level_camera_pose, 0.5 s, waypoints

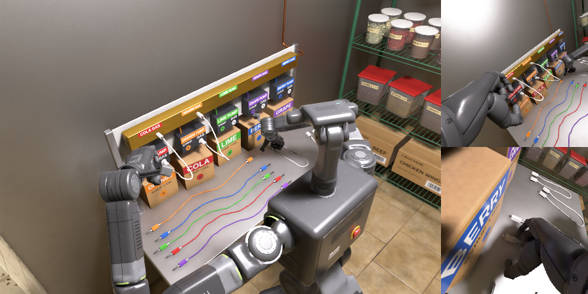R 174 1086 1264, -30 95 9, 80 19 57, 39, tips 15 9 116, 15 83 115, 6 43 74, -10 40 66, -21 39 59. L -216 645 682, 19 88 43, 14 41 -90, 18, tips 17 -24 106, 17 -70 108, 6 -44 74, -10 -40 66, -22 -40 59. Base. Camera 1103, -4 64 77, 100 6 0
R544772566470595509580519557039t500500500i500500500m500500500r500500500l500500500 L446661420519588543514541410018t500500500i500500500m500500500r500500500l500500500 B500500500

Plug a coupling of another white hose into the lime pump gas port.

R545775568477596513578511562025t501510490i501491492
